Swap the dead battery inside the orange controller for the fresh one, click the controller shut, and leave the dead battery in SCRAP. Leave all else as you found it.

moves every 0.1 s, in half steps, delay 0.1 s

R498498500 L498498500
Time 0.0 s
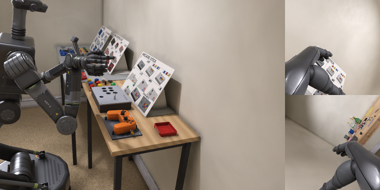C523 R464561483598484487486497401096t515488623i521606624m504606625r487607622l472604602e413646493 L426592611562483424433539437096t515512623i521394624m504394625r487393622l472396602e314651637

R496492499 L498492500e500494502
R496480497e496482499 L496478497e497480506
R494464497500500498500e488466496 L496462497500500498500e495458509
R494452497e484452496 L496450497e495444509
R494442497e490444498 L496442499e499444504
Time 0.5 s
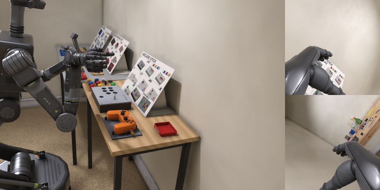C523 R463556482598484487486497401096t515488623i521606624m504606625r487607622l472604602e413642493 L425586611562482424433539437096t515512623i521394624m504394625r487393622l472396602e314648638

R496444499e492444499 L498444500e500446502
R500448500e490446498 L500448500e500446502
R502454500e486452496 L500454500e495444507
R500456500e486454496 L498456500e493444507
R500458500e486454496 L500458500e493444507
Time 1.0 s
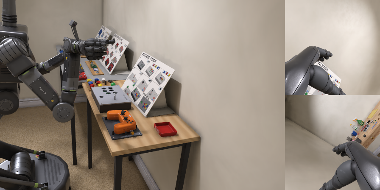C523 R463542482598484487486497401096t515488623i521606624m504606625r487607622l472604602e410627493 L425572611562482424433540437096t515512623i521394624m504394625r487393622l472396602e313631640

R500458500e484454496 L500458500e493444509
R500458500e487456494 L500458500e492442511
R502458502e488454496 L500458500e495444509
R502458502e490454496 L500458500e495444507
R502464500e485458494 L502464500e492442513
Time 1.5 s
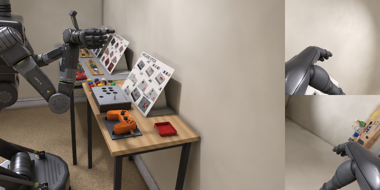C523 R463533482598484487486497401096t515488623i521606624m504606625r487607622l472604602e407617492 L425563611562482424433540437096t515512623i521394624m504394625r487393622l472396602e312619642

R502476500e479468491 L502478500e489440521
R502490500500500502500e485484494 L502490500500500502500e491462517
Le495488505
L500500500
hold
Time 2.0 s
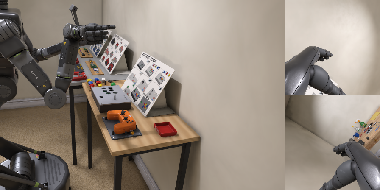C523 R464529483598485487486496401096t515488623i521606624m504606625r487607622l472604602e403611490 L426559611562483424433539437096t515512623i521394624m504394625r487393622l472396602e310608645

hold
hold
B502497498
B506490493
B511480486
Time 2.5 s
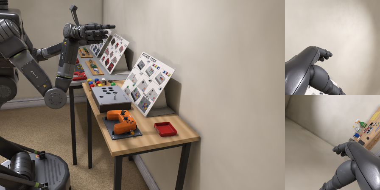C523 R464529482598484487486496401096t515488623i521606624m504606625r487607622l472604602e404611490 L426559610562482423433539437096t515512623i521394624m504394625r487393622l472396602e310609644

B517470479
B522461472
B525454468
B528448464
B529445462
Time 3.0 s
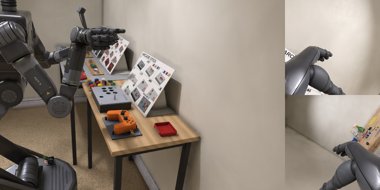C523 R476529454596485477476497403096t515488623i521606624m504606625r487607622l472604602e415611471 L451559586554483418427539444096t515512623i521394624m504394625r487393622l472396602e336609632

B530443460
B530443460
B529446462
B527449464
B523457469
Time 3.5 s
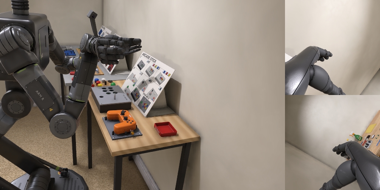C523 R489529410592485463462497408096t515488623i521606624m504606625r487607622l472604602e431611436 L484559544541483410419539456096t515512623i521394624m504394625r487393622l472396602e376609608

B520463474
B516473481
B511482487
B505492494
hold
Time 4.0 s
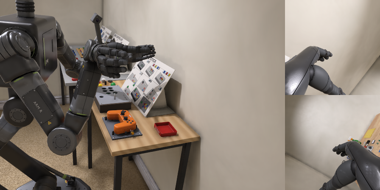C523 R492529386588485456455497411096t515488623i521606624m504606625r487607622l472604602e437611415 L498559520534483407416539462096t515512623i521394624m504394625r487393622l472396602e398608591

hold
hold
hold
hold
hold
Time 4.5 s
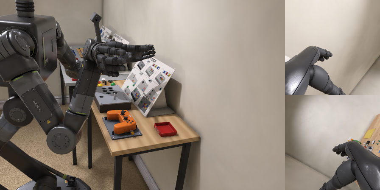C523 R492529387588485456455497411096t515488623i521606624m504606625r487607622l472604602e437611414 L497559521534483408416539462096t515512623i521394624m504394625r487393622l472396602e399609591

hold
hold
hold
Li499500500m500513500r500505501
Li496500500m500539491r500528499l501515506
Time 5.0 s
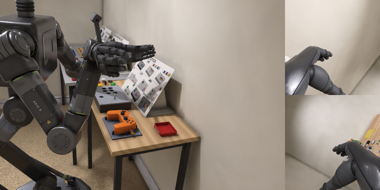C523 R492529387588484456455497411096t515488623i521606624m504606625r487607622l472604602e438611414 L497559521534483408416539462096t515512623i521394624m504394625r487393622l472396602e399609591

Li495500500m501556468r501560478l505546502
Li496500500m502545454r502558452l507563477
Lm502521461r504532448l506545454
Lr502506468l503516461
Ll501501482
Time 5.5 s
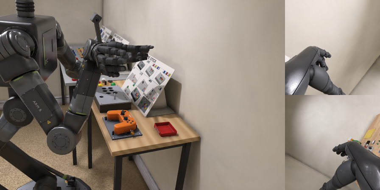C523 R492529387588484456455497411096t515488623i521606624m504606625r487607622l472604602e438611414 L497559521534483408416539462072t515512623i516395624m506456578r490460572l478463572e399609591

Lr500500498l500499494
R503506509499498504500t500504501i500496501m500496500r500496500l500497502 L498500498506500499500t500496501i499509501r500500499l501500496
R513522532496492514500t500510501i500490501m500490500r500490500l500493504 L493502495520498499500t500490501
R522540556490486523500t500508501i500493501m500488500r500488500l500491504 L489504494533496499500t500490503i500511503m500500499r500500499l500500498
R523552572487482528500t500506500i500495500m500495500r500495500l500496502e468524511 L486506496536494500500t500498500i500502500l500500499
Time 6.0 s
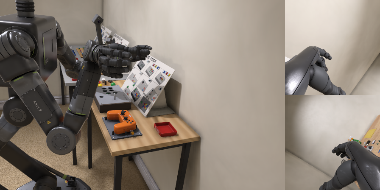C523 R494532391591489459458492409088t515495624i521598626m504599625r488599622l472599605e437612415 L497560520535491407417542465061t515505624i515403625m506456575r490460566l479461560e399609591

R523558576487478530500t500502500i500499500r500497500l500497501e464522509 L486508498539496498500t500497500i500504500
R521558576485476530500t500515501i500492501m500497500e465522507 L484510498539498496500t500482501i501518500m500500498r500500498l500499498
R519558576485476530500t500502500i500498500m500497500e465520507 L486512498539500496500t500501499i500497499m500500501r500500501l501500500
R515558575485476530500t500512500i500494500m500496500e467516505 L486514498539500496500t500504499m500500501r500500501l500500501
R513556575483476530500t500494499i500502499m500499500l501498501e469514503 L484514500539500494500
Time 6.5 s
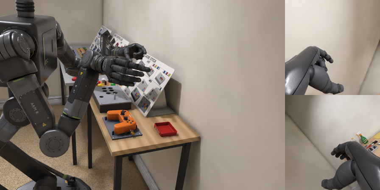C523 R499548412597509477481472406073t515505625i521592626m504593625r488594622l472594607e428617417 L493564520537521410418554479049t515497625i515411626m506456574r490460565l479461559e398607594

R509556572484476528500m500501500e471514502 L484518500537502494500i500497500
R507554570484474528500m500501500l501500500e474512500 L484520501537502494500
R507552570484474528500l500502499e478508499 L483520503539502494500
R505552570482474527500e480506497 L483522505539504494500
R504552567482474526500l500501500e482506497 L483526505538506492500
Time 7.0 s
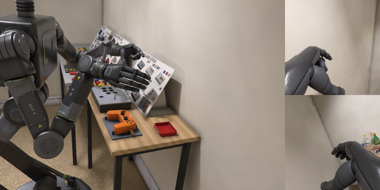C523 R501564433594533496512455411078t515500624i521593625m504593625r488594622l473595607e420621418 L489571521538551423422562502057t515502624i515404626m506456574r490460566l478461560e397595605

R502550565482472526500l500499501e484506498 L483528507538506492500
R500550565482472526500l500500501e488504496 L482530509538506492500
R498548562482472526500e494502497 L482532511537506494500
R498546562482472524500e496500497 L480534513537508494500
R497546560482472524500e500500498 L479536515538508492500
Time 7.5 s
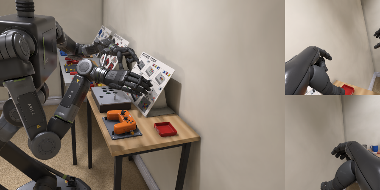C523 R500576448585552509540448424078t515500624i521593625m504593625r488594622l473594607e418622417 L485579524538569439426563525057t515502624i515404626m506456574r490460566l478461560e396586611

R495544560482472524500e502498498 L481540519538508492500
R495544558482472524500e506498499 L481542521536508491500
R495542558482470524500 L480544525538510492500
R495542556482470524500 L478548527538510492500
R494540554482470524500 L477550529538510492500
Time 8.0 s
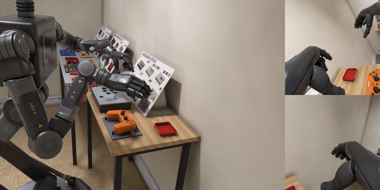C523 R498590466567571519569449449078t515500624i521593625m504593625r488594622l473594608e419621418 L479592532541584464434555552057t515502624i515404626m506456574r490460566l478461560e390574618

R494540554482470522500 L477554533535510493500
R492538553482470522500 L476558539535512493500
R492538551482470522500e525492506 L475562543535512493500
R492536549482470524500e527490506 L475562543533510493500
R492538549482470524500e527490510 L478550535527506494500
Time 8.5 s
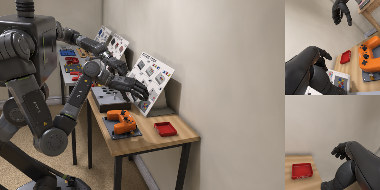C523 R495599478549585521586457474078t515500624i521593625m504593625r488594622l473594608e423620419 L473606542544589484442541571057t515502624i515404626m506456574r490460566l478461560e385565621

R490536549482470522500e536482504 L487526518514504498500
R491536547482470522500e545476495 L495508505
R491536543482470522500e544476501
R491534543482472522500
R489534543482470522500
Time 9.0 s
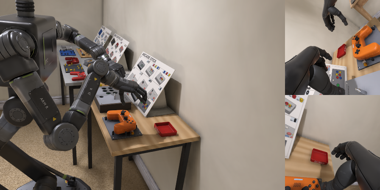C523 R492609490527595516596472504078t515500624i521593625m504593625r488594622l473594608e432616420 L471611546545589491445535576057t515502624i515404626m506456574r490460566l478461560e383561622

R489536545482470522500e531482521
R490538541482470522500e541472508
R490542539482472522500e539474510
R493550533485474520500
R494548525487480516500
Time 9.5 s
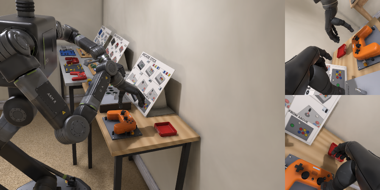C523 R489620501505600504595494531078t515500624i521593625m504593625r488594622l473594608e440611424 L471611546544589491445535576057t515502624i515404626m506456574r490460566l478461560e383561622

R496526512
R498506502500496502500
hold
hold
hold
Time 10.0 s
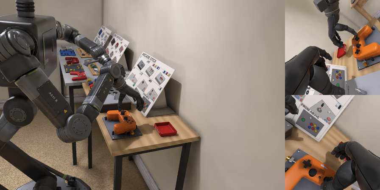C523 R488625503500600500592500538078t515500624i521593625m504593625r488594622l473594608e442610426 L471611546544589491445535576057t515502624i515404626m506456574r490460566l478461560e383561622

hold
L500498498
R500498498 L503498496
hold
L500498498
hold
R500498498
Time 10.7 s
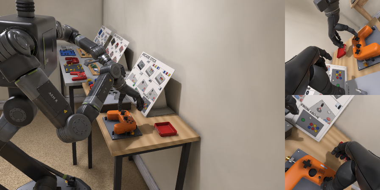C523 R488625503500600500592500538078t515500624i521593625m504593625r488594622l473594608e441610426 L471611546544589491445535576057t515502624i515404626m506456574r490460566l478461560e383562622

R500500498
R492522497500502500500
R483552495
R482564497
R492556497
